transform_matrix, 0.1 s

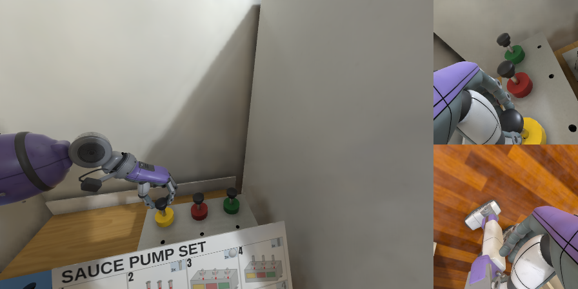R -29 -214 472, 75 43 -50, -60 12 -79, 30, tips 15 25 124, 21 69 125, 4 69 126, -12 70 122. L 450 239 990, 1 -1 -100, -61 79 -1, 28, tips 16 -24 124, 24 -67 125, 6 -67 125, -11 -43 55. Base. Camera 180 18 1331, 88 17 -45, 20 -98 0
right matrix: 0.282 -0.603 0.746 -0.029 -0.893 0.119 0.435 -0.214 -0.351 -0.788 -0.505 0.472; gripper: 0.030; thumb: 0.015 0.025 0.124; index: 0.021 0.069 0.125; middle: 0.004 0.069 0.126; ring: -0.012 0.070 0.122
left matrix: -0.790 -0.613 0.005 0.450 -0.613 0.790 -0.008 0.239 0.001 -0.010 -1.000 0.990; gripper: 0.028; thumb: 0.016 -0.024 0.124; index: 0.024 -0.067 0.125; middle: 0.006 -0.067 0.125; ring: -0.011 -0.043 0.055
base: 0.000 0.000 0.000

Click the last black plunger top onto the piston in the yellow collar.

right matrix: 0.282 -0.603 0.746 -0.029 -0.893 0.119 0.435 -0.214 -0.351 -0.788 -0.505 0.471
left matrix: -0.790 -0.613 0.005 0.450 -0.613 0.790 -0.008 0.239 0.001 -0.009 -1.000 0.985; gripper: 0.014; thumb: 0.019 -0.045 0.119; index: 0.022 -0.055 0.122; middle: 0.006 -0.058 0.122
